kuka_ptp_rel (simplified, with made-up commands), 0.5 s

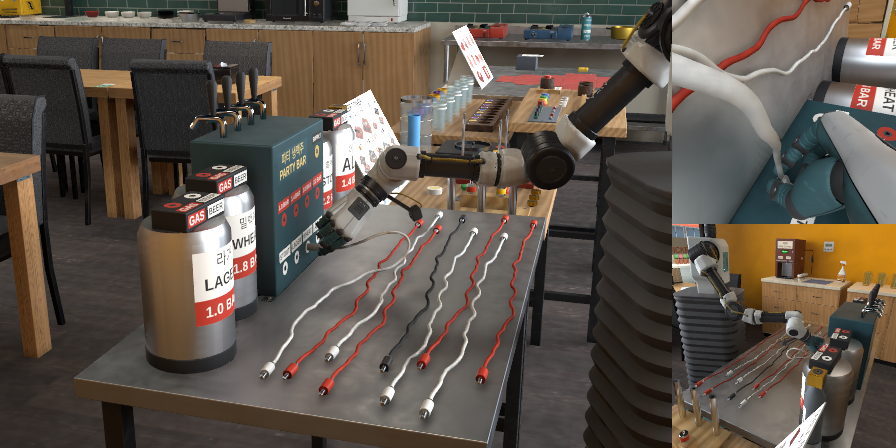R joints 33 14 62 38 -51 -103, 657 -337 45, 62 -37 -69, 36 92 -17, 0, tips 17 36 124, 17 55 125, 7 44 68, -10 41 61, -22 40 54. Torso joints 360. Base. Camera 779 1360 630, -8 -95 -30, -100 9 0

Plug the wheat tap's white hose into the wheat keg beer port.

PTP_REL {A1 -0.44, A2 0.05, A3 0.91, A4 -0.18, A5 -0.31, A6 0.45}
GRIP(12.0)
SET_thumb({thumb_x -0.1, thumb_y -2.6, thumb_z -0.1})
SET_index({index_x -0.8, index_y 2.5, index_z -0.3})
SET_middle({middle_x -0.2, middle_y 1.2, middle_z 2.3})
SET_ring({ring_x 0.2, ring_y -0.8, ring_z 4.1})
SET_little({little_x -0.2, little_y 0.4, little_z 2.0})
